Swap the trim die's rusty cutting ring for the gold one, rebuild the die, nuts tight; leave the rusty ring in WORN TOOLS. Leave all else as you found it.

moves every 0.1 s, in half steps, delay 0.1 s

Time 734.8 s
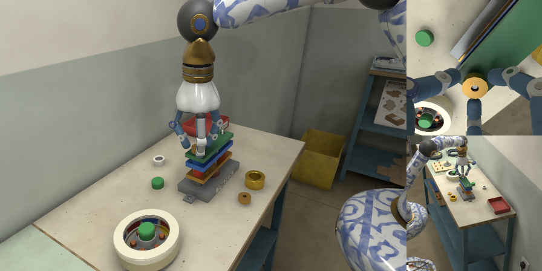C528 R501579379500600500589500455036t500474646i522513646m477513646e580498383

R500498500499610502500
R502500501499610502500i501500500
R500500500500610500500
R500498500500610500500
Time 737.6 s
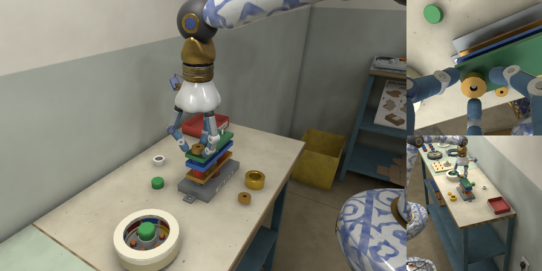C528 R501579379500600500600500500039t500473646i524514646m476514647e576496354

R500500500500532500500t500504500i496498500m505497500e489510463
R501498498t500504500i496498500
Rt500508497i490494496m511494495
Rt500519491i477487486m524486485
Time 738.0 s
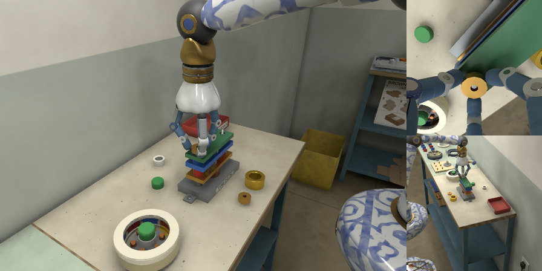C528 R500579379500600500595500470029t500478646i520511646m481511647e574497348

Rt500520490i476486485m526485484
R499498502500486500500t500518491i479488487m523486486
R499498502500458500500
R500498500500430500500t500516493i481489489m521487488
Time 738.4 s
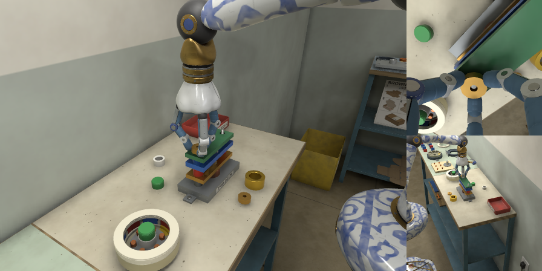C528 R500579379500600500597500474024t500480646i517510645m483510646e574497349

R500498500502408501500t500517492i480487488m523488486
R500498500500394500500t500519490i478485485m526487483
R502498501501390498500t500521489i476483483m528486481
R502498501500390500500m529486481
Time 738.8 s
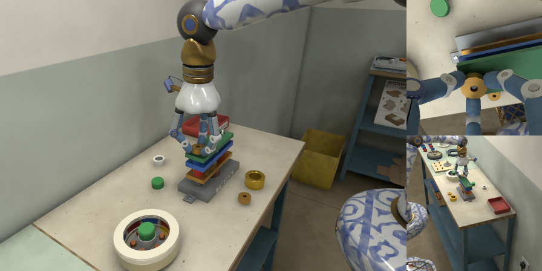C528 R500579379500600500593500537024t500480645i516511645m482509646e575496352

R500498500500390500500
R500498500500390500500m528486482
R502498501500388500500i477484484
R502498501501388498500
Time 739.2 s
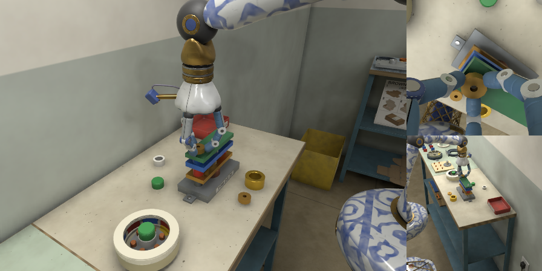C528 R500579379500600500536500593023t500480645i516510645m482509646e576495356

R500498500501390498500
R499498502500390500500t500520489m527487483
R501496503500388500500
R502498501500390500500
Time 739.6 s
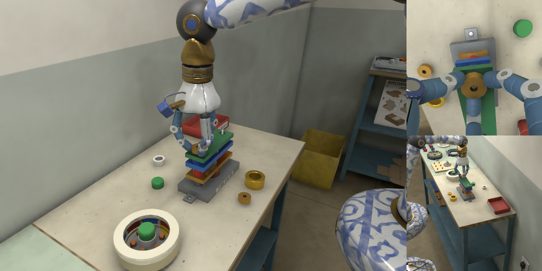C528 R500579379500600500454500589023t500480646i517510645m483509646e577495360

R501498503501388498500
R501496503501390498500t500521489m527486482
R499498502500390500500i475484483m527485482
R499498502500390500500
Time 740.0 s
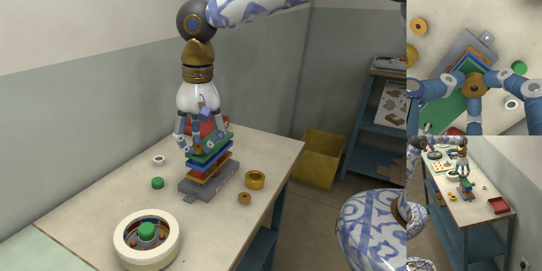C528 R501579379500600500403501526023t500480645i517510645m483510646e578495364

R499496502501390498500
R499498502501390498500
R501498503500388500500
R501498503500388500500
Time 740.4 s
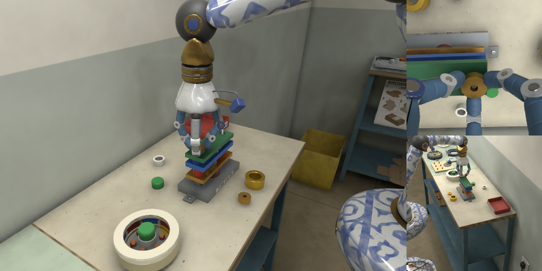C528 R501579379501600500415501447023t500480645i517510645m483509646e578495368

R499498502500390500500
R499498502500390500500
R499498502501390498500
R499498502503388499500i476483483m527486482
